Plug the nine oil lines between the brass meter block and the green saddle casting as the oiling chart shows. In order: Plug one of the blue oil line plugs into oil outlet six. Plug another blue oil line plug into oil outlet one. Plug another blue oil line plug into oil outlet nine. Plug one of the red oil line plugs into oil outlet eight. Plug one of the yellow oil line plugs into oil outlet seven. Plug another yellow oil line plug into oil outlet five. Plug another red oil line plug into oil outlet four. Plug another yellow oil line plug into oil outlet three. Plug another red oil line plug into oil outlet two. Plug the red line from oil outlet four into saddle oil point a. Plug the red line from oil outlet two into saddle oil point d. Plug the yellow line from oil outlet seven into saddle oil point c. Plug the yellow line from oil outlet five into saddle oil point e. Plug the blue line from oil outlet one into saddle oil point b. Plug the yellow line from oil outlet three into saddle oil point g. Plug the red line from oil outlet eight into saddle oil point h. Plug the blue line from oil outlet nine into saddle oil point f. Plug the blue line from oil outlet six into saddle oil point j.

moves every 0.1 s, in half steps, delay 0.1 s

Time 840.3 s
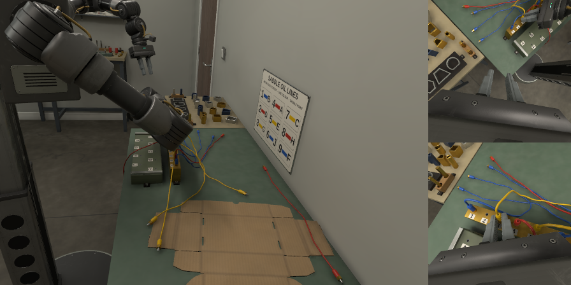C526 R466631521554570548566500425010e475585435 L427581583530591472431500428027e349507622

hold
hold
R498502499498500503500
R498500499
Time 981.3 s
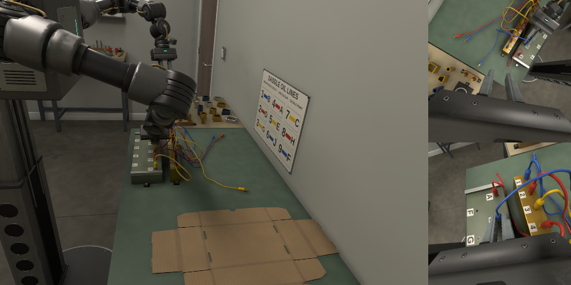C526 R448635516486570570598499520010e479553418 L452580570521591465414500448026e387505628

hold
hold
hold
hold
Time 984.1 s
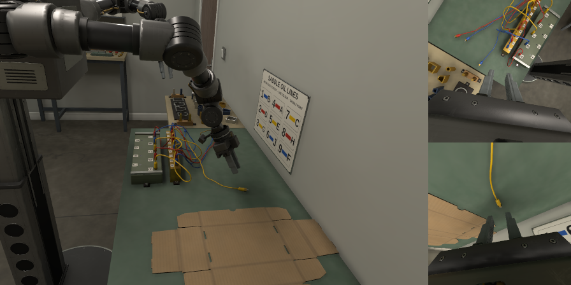C526 R533630459547587486528500596026e482524431 L453581571521591465414500448026e387505628

R508506496
hold
R500500500
hold
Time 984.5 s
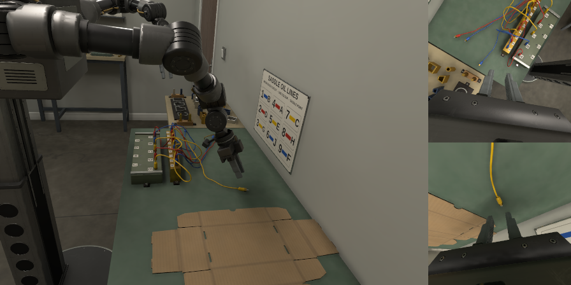C526 R535632457548587486528500596026e482526430 L453581571521591465414500448026e387505628

hold
hold
R503510500499496492500
R507520501497492485500
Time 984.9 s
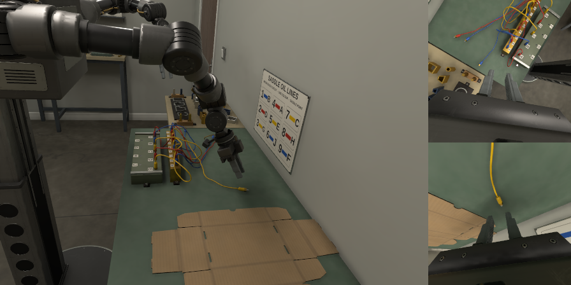C526 R536632457548587486528500596026e482526430 L453581570521591465414500448026e387505628

R509528502496490479500
R510534500494488475500
R510542497494486475500
R510546500496488476500
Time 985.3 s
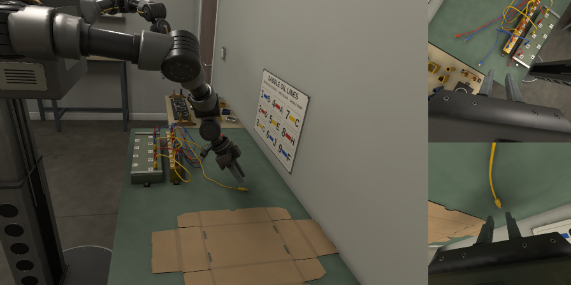C526 R538638457561578487521500598026e481533432 L453581571521591465414500448026e387505628

R506540499497492485500
R501528498
R501516498
R500508500
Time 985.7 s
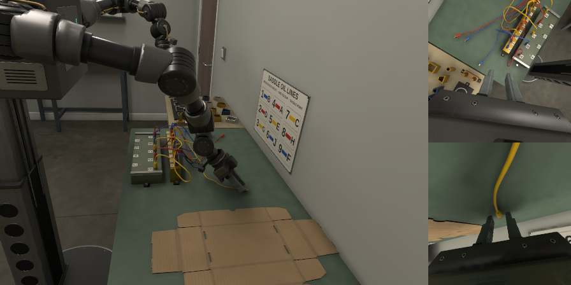C526 R539646457570571489515501599026e479542434 L453581571521591465414500448026e387505628

hold
hold
R500502500500500500474
hold
hold
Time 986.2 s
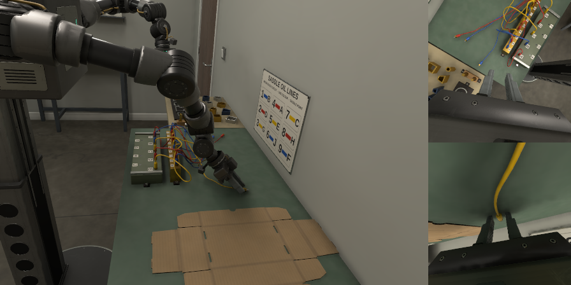C526 R539647457570570489515500599026e479544434 L452581570521591465414500448026e387505628

hold
hold
R500502497
hold
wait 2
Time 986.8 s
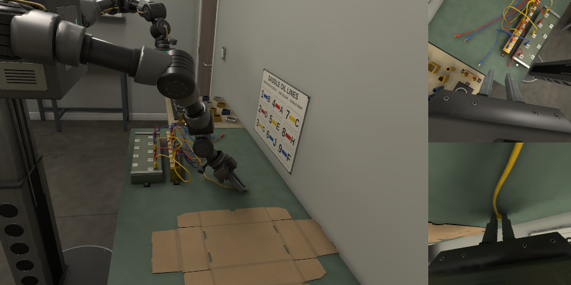C526 R539647457570570490515500599011e479544434 L452581571521591465414500448026e387505628

R500468497
R493434499503502502500
R465420513516506512500e523416457
R427426524531512525500e521412440
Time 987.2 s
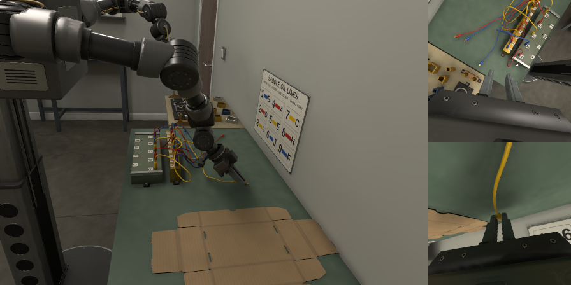C526 R537639458569572491516498599011e480537432 L453581571521591465414500448026e387505628

R400444534541516535500e517428430
R384462541546520541500
R377472543547522547500
R379472545546524549500
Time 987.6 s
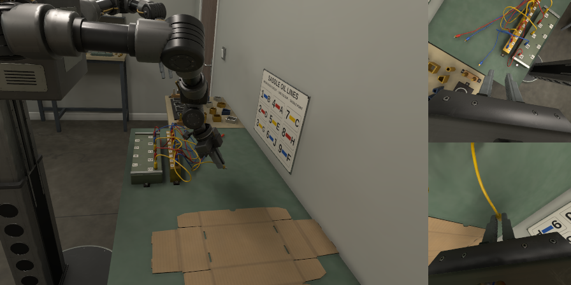C526 R515628465547588508532475591011e484522418 L452580570521591465414500448026e387505628

R375472547545524550500
R373470545542524553500
R374468544538524555500e498514440
R371466544537524557500e495520445
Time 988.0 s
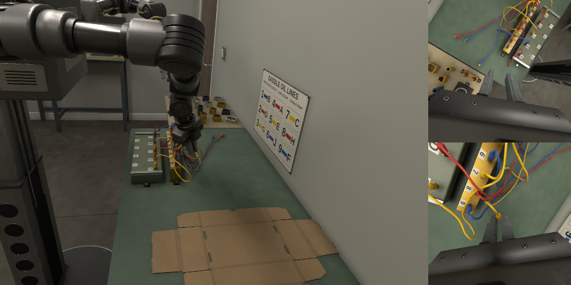C526 R488621475516594531559465573010e484521403 L453581570521591465414500448026e387505628

R373464545534524557500
R374464544532524560500
R373466545529522563500
R381474544526518558500
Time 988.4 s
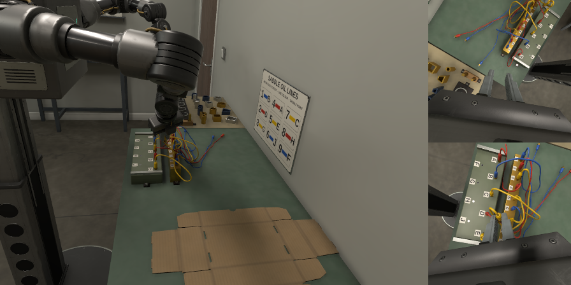C526 R461614484485584553583481553010e483528393 L453581570521591465414500448026e387505628

R408504540517512544500e491566498
R441532533509506525500
R470534522
R489524511
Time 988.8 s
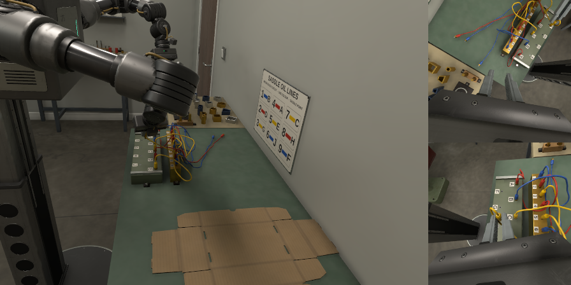C526 R443616492468571563589500545010e481541392 L453580570521591465414500448026e387505628

R496516505
R497508500
R497504500502500501500
hold
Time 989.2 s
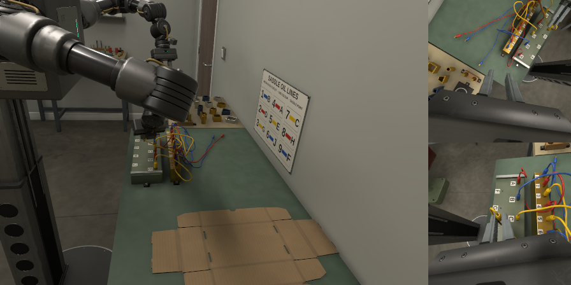C526 R442619493468571563589500545010e480545394 L453581570521591465414500448026e387505628

hold
hold
hold
R492500514
R484502530
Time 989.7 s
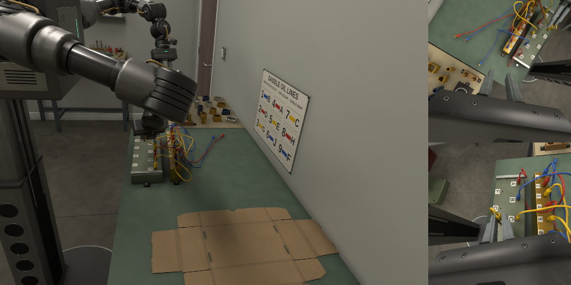C526 R442620493468571563589500545010e480546394 L453581571521591465414500448026e387505628

R478506544
R475510551
R480526542
R486542527
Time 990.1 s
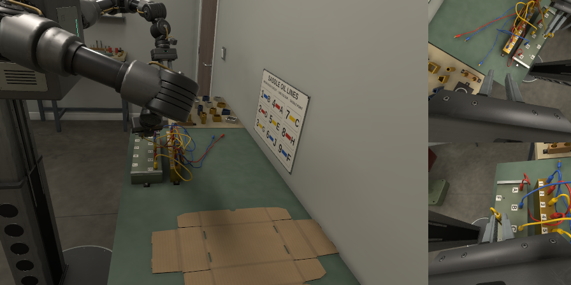C526 R438621502468571563589500545010e480549403 L453581570521591465414500448026e387505628

R493546512
R496538502e493524509
R498526499
R499518502
